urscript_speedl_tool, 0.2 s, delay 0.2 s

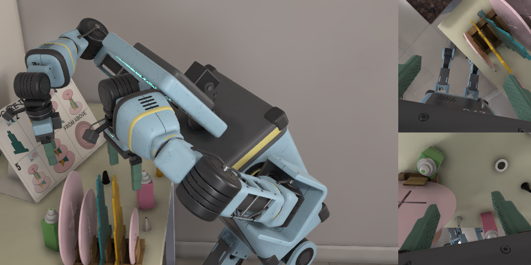R -398 838 1299, 11 99 3, -24 0 97, 70. L -169 750 1082, 0 100 0, -53 0 85, 110. Base. Camera 1096, 0 51 86, 100 0 0

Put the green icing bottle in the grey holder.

speedl(in_tool([0.070, -0.102, 0.132, 0.31, -0.43, 1.14]), a=5) # right
rq_move(93) # right
speedl(in_tool([0.000, 0.000, 0.000, 0.00, 0.00, 0.00]), a=5) # left
rq_move(0) # left
set_base([0.000, 0.000, 0.00])
